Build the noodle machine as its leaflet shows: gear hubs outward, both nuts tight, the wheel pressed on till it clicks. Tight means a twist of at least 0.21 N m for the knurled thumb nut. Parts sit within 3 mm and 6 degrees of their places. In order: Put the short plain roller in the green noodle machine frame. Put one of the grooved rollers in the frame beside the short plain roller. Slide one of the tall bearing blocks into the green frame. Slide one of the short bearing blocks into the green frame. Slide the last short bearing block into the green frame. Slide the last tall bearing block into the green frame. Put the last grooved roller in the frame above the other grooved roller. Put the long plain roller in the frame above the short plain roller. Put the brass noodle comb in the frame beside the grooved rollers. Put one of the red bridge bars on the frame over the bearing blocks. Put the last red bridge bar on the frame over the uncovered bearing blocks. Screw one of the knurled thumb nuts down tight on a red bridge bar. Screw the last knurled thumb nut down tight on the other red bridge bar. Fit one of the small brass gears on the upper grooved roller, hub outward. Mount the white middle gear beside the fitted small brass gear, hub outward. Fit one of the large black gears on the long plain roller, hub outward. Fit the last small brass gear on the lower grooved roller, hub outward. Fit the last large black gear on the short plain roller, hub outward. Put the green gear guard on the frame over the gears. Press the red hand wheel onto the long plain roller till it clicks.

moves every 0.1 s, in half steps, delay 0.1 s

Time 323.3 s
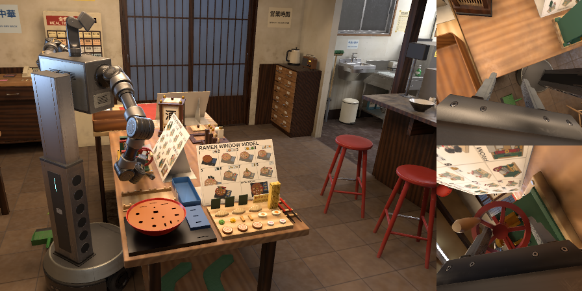C522 R403705693495507600466594491078e417636626 L314665836540591490476500403053e228581851

R496500510
R496498510
R496498512
R496498512
R496498512
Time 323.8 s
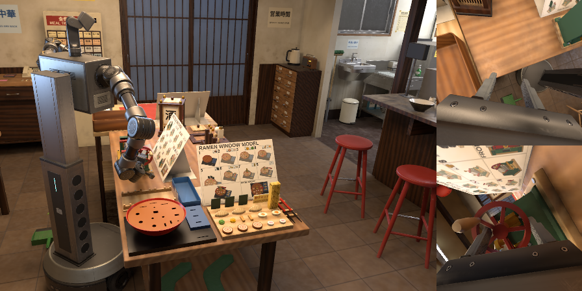C522 R403705696495508600466594491078e418636627 L314665836540591490476500403053e228581851

R496498510
R496498510
R496498510
R496498512
R496498512
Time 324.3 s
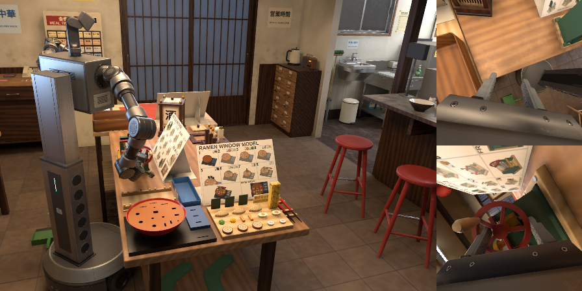C522 R402705698495508600466594491078e419636627 L314665836540591490476500403053e228581851

R496498510
R500498500 B500500500
hold
hold
hold
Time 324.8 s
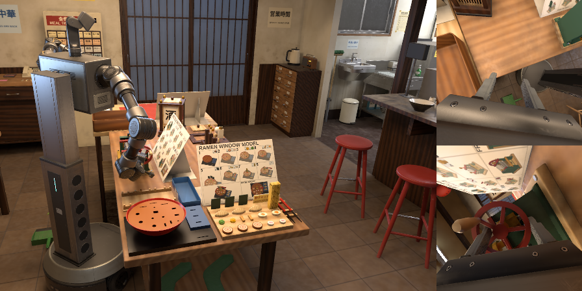C522 R401705699495508600466594491078e419636628 L314665836540591490476500403053e228581851

hold
hold
hold
R500498504
R498498510
R496498512
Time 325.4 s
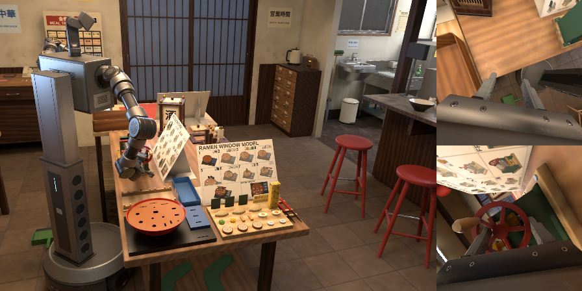C522 R401705699495508600466594491078e419636628 L314665836540591490476500403053e228581851

R496498517
R493496520
R493496525
R492496527
R498498505
